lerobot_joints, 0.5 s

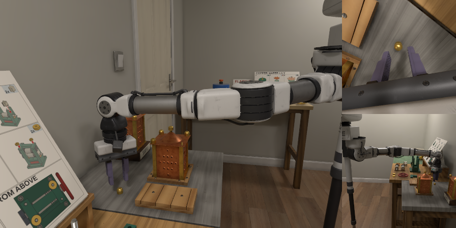R joints -49 87 92 55 -89 -87 38, 865 239 849, 0 -1 -100, 70 71 0, 34. Torso joints 635. Base. Camera 557 794 1188, 24 -94 -23, -97 -24 -2
{"j1.pos": -48.7, "j2.pos": 86.8, "j3.pos": 91.7, "j4.pos": 55.2, "j5.pos": -88.7, "j6.pos": -86.7, "j7.pos": 38.0, "grip.pos": 31, "t1.pos": 634.8, "forward.pos": 0.0, "left.pos": 0.0, "turn_left.pos": 0.0}

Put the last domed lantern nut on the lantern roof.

{"j1.pos": -49.1, "j2.pos": 83.8, "j3.pos": 92.5, "j4.pos": 55.6, "j5.pos": -86.3, "j6.pos": -84.0, "j7.pos": 37.7, "grip.pos": 31, "t1.pos": 634.8, "forward.pos": 0.0, "left.pos": 0.0, "turn_left.pos": 0.0}
